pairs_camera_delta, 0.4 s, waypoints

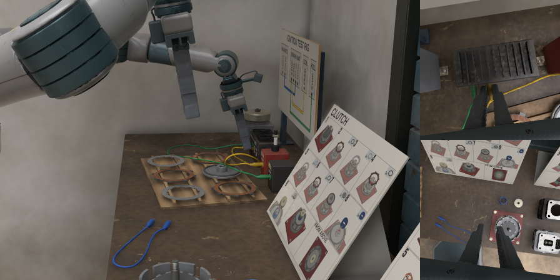R -33 -54 1075, 16 95 28, 10 26 -96, 28. L 112 14 1899, 25 93 28, 10 26 -96, 12. Base. Camera 561, 1 -96 -26

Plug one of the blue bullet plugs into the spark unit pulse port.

R: position x=+0 y=+0 z=+0 | L: position x=+0 y=-1 z=-1 rotation rx=+0.3 ry=+0.2 rz=-0.7 grip=+12 | base forward=+1 left=+0 turn_left=-0.1
